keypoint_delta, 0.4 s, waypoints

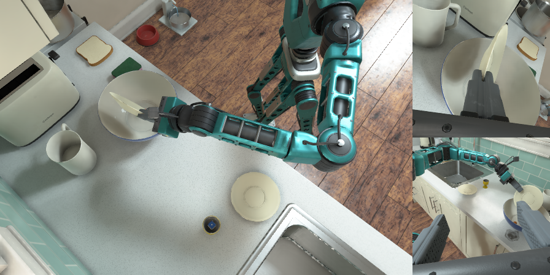R 33 511 829, 5 28 -96, -96 -26 -12, 94. L -166 722 377, -78 52 35, 26 -24 94, 2. Camera 905, 0 92 39, 100 0 0

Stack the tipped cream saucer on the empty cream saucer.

R500500500 L557491466493490499503499511
